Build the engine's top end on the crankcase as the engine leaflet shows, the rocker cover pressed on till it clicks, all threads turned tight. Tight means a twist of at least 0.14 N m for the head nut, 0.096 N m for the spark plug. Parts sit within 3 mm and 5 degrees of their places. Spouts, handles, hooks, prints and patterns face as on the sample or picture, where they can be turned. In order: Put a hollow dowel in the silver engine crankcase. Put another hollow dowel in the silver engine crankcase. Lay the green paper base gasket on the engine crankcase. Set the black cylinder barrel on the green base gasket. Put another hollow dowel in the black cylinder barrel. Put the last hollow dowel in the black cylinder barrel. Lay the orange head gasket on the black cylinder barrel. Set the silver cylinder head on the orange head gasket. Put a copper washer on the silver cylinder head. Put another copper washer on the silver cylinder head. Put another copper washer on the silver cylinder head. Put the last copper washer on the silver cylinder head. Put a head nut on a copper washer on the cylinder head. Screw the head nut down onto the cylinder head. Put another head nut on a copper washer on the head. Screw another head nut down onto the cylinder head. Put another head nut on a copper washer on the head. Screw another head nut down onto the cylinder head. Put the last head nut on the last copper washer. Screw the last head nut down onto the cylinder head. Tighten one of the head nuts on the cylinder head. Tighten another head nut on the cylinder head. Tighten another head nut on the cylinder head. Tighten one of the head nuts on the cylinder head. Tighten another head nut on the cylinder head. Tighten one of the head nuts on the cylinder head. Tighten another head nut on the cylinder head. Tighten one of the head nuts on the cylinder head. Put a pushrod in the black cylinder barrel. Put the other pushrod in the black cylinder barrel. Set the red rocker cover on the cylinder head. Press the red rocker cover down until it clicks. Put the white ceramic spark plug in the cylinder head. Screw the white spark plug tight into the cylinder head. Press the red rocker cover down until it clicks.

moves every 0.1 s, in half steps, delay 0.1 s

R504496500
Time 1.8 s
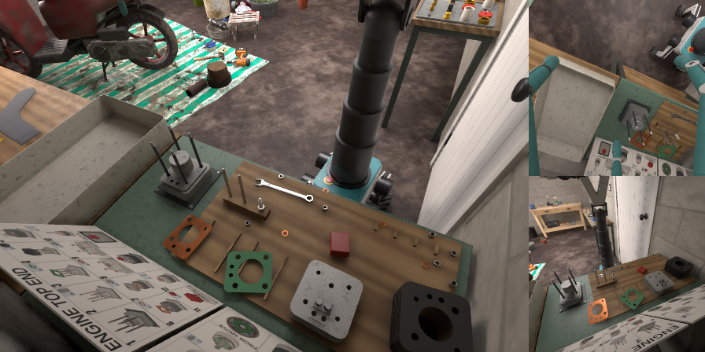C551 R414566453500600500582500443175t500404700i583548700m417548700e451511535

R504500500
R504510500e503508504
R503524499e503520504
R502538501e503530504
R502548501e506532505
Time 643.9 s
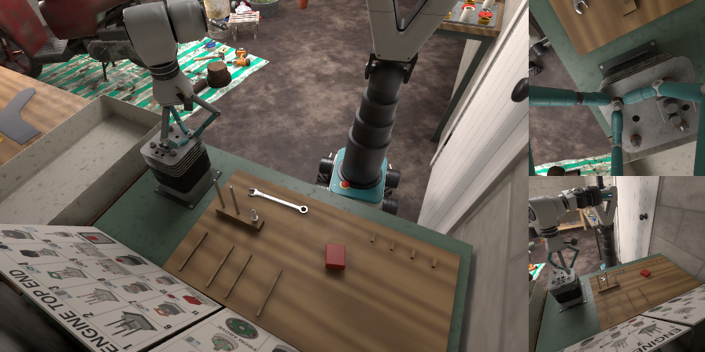C551 R443630381501600500401501488018t500485667i514508667m487508667e442567473

R502498501499456502500
R502498501500458500500
R501498503500472500500
hold
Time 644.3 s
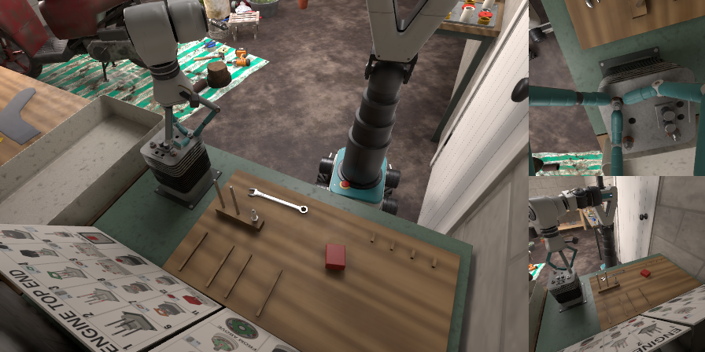C551 R443630381500600500405500469018t500485667i514508667m487508667e442566473

hold
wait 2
Rt500505500i496498500m504497500
hold
R502498501i496498500m504498500
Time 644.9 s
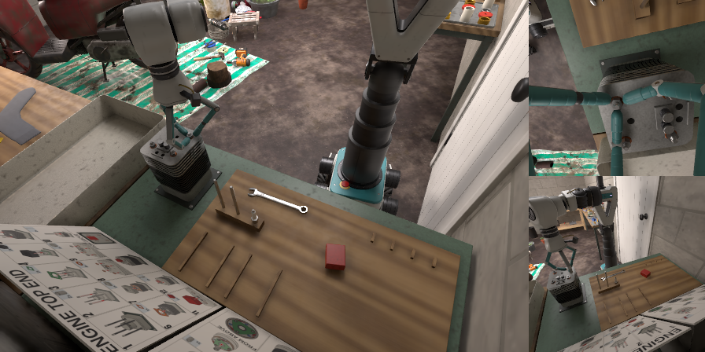C551 R443630381500600500406500466017t500486667i513507667m487507667e442565473

Rt500501500i499499500m501500500
Rt500507496i492495495m508496495
Rt500513492i484491490m515491490
Rt500517489i480488486m519489487
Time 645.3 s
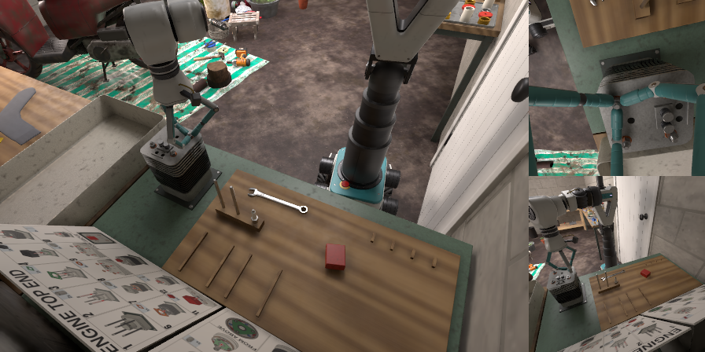C551 R443629381500600500406500466007t500491666i510505667m492505666e442565473

hold
R502498501500506500500t500514491i480489487
R502498501500516500500
R502498501500526500500
R502498501500532500500
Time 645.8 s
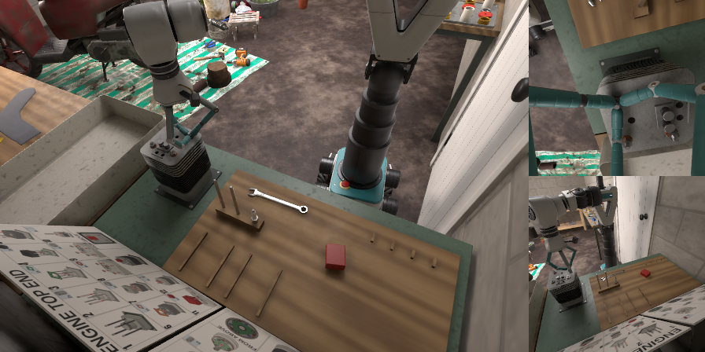C551 R443629381500600500405500470007t500491665i510505667m492505666e442565473

R502500501500528500500
R502500501500520500500
hold
hold
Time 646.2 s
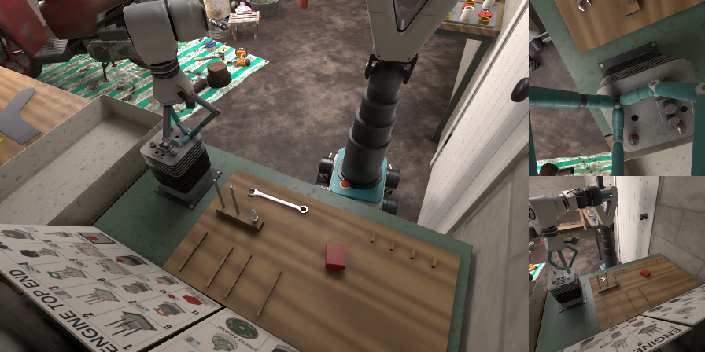C551 R443629382500600500401500484008t500491665i511505667m492506667e442565473

Rt500514492i478490485m518487486
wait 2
R502500501500510500500
R502500501500520500500
R502500501500528500500
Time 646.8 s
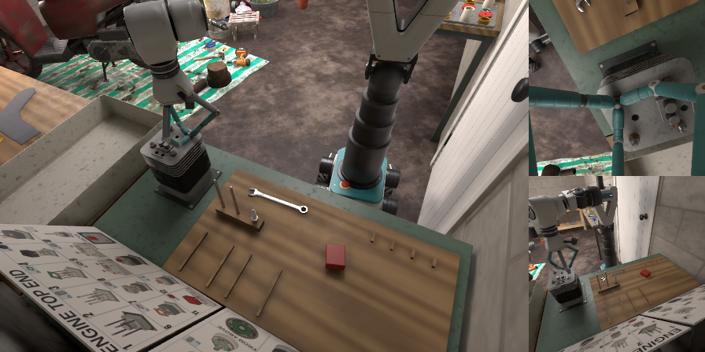C551 R443629382500600500401500485008t500491665i511505667m492507667e442565473

R503500499500530500500
R503500499500524500500t500513493i476491485m517485486
hold
hold
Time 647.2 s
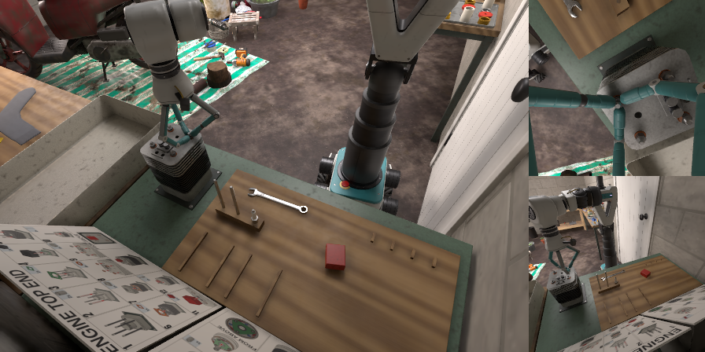C551 R443629382500600500400500500009t500491665i512505668m493508667e442565473

Ri475492483
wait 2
Rt500507497i486496493m509491494
Rt500499500i499500500m501500500
Ri501500500m499500500
Rt500498500i502501500m499501500
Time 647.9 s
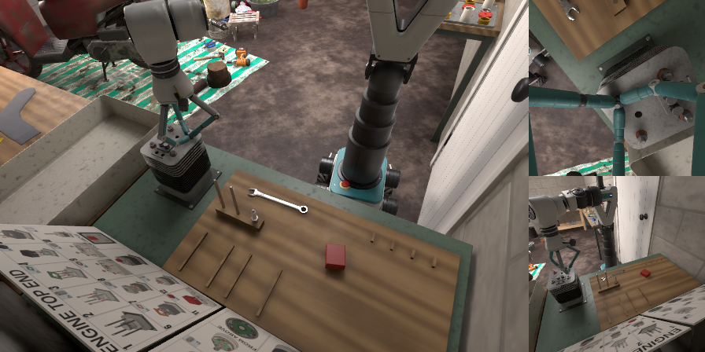C551 R443629382500600500400500502009t500491665i512504668m493508667e442565473

Rt500497501m498501500
R502500501i502502500m498501500
Rt500498501i501501500m496501500
hold
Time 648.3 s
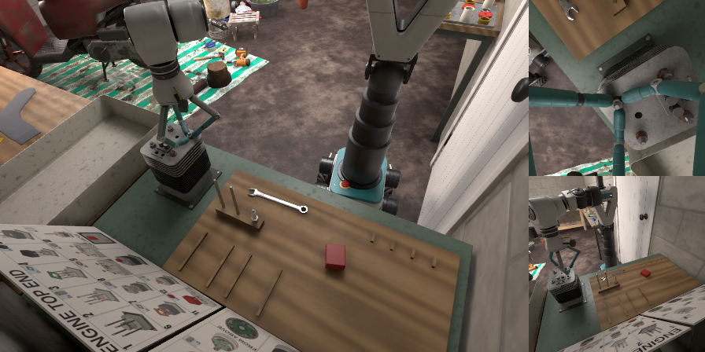C551 R443630382500600500400500503015t500488665i514506668m491509667e442566473

Rt500499501i499501500
Rt500499501m499499500
hold
Rt500499501
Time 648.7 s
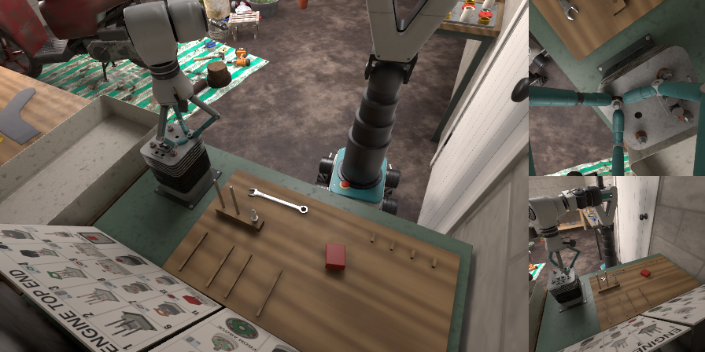C551 R443630382500600500400500503017t500486666i514507668m488509667e442566473

hold
hold
R504478502m499500500
R506460497m499499500
R519448472500502500500t500499500
